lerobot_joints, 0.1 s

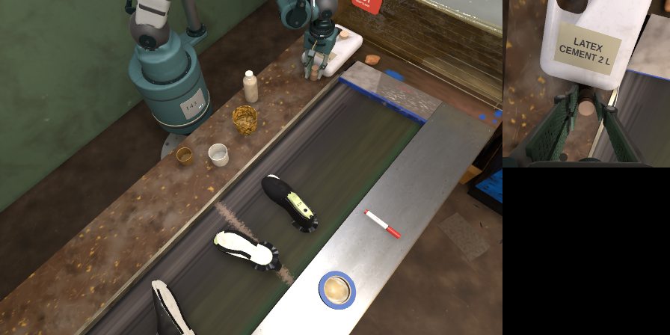R joints -44 28 154 0 90 -61, 471 429 50, 0 0 -100, 97 26 0, 36. Torso joints 53. Camera 954 -373 1040, -34 27 -90, 73 68 -8
{"j1.pos": -44.3, "j2.pos": 27.7, "j3.pos": 154.1, "j4.pos": -0.1, "j5.pos": 90.0, "j6.pos": -60.8, "grip.pos": 22, "t1.pos": 52.9}

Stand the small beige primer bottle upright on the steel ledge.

{"j1.pos": -42.6, "j2.pos": 25.2, "j3.pos": 150.2, "j4.pos": -0.1, "j5.pos": 89.8, "j6.pos": -62.4, "grip.pos": 16, "t1.pos": 53.0}
